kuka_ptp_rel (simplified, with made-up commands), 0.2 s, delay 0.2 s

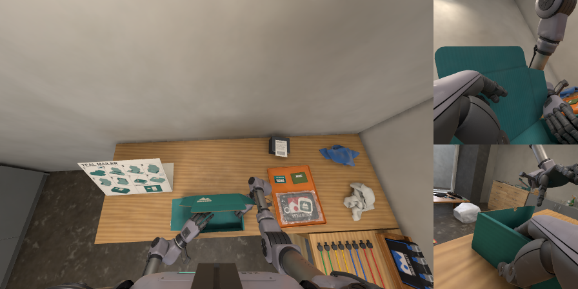R joints -1 -1 58 37 -102 -116, 143 -158 821, -46 9 -88, -39 87 29, 11, tips 16 48 122, 23 74 125, 5 72 125, -13 68 122, -33 71 109. L joints -43 5 88 128 -60 -131, 121 49 945, 44 -66 -60, -55 33 -77, 96, tips 15 13 123, 26 -105 124, 5 -106 125, -16 -107 121, -39 -100 104. Torso joints 706. Base. Head 0 69. Camera 216 0 1793, 36 0 -93, 0 -100 0

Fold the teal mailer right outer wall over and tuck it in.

R: PTP_REL {A1 0.19, A2 0.17, A3 -0.37, A4 0.52, A5 -0.03, A6 -0.06}
R: GRIP(7.5)
R: SET_thumb({thumb_x 0.0, thumb_y -1.2, thumb_z 0.5})
R: SET_index({index_x 0.3, index_y 3.2, index_z 0.4})
